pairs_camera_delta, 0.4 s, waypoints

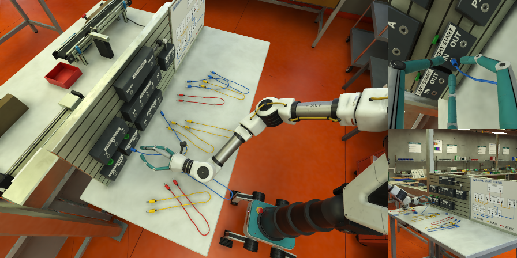R -220 97 857, -91 -26 31, 13 55 83, 35, tips 0 -24 199, 21 12 199, -21 12 199. Base. Camera 899, 2 -49 -87

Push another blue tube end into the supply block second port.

position x=+84 y=-63 z=+34 rotation rx=-10.5 ry=+18.9 rz=+10.2 thumb thumb_x=+0 thumb_y=+0 thumb_z=+0 index index_x=+0 index_y=+0 index_z=+0 middle middle_x=+0 middle_y=+0 middle_z=+0 | base forward=+0 left=+0 turn_left=+0.0
